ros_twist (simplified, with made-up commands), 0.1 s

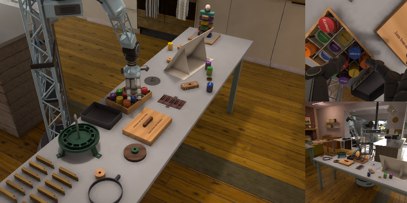R 412 -311 123, -1 -4 -100, -7 -100 4, 50, tips 0 -38 176, 30 122 159, 0 35 178, -30 124 157. Base. Camera 184 -1881 1194, 18 79 -59, 98 -21 1

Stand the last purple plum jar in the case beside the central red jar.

twist: {linear: {x: 0.000, y: 0.000, z: 0.000}, angular: {x: 0.00, y: 0.00, z: 0.00}}
gripper: {position: 0.050}
thumb: {thumb_x: 0.000, thumb_y: 0.000, thumb_z: 0.000}
index: {index_x: 0.000, index_y: 0.000, index_z: 0.000}
middle: {middle_x: 0.000, middle_y: 0.000, middle_z: 0.000}
ring: {ring_x: 0.000, ring_y: 0.000, ring_z: 0.000}
cmd_vel: {linear: {x: 0.007, y: 0.000}, angular: {z: 0.03}}
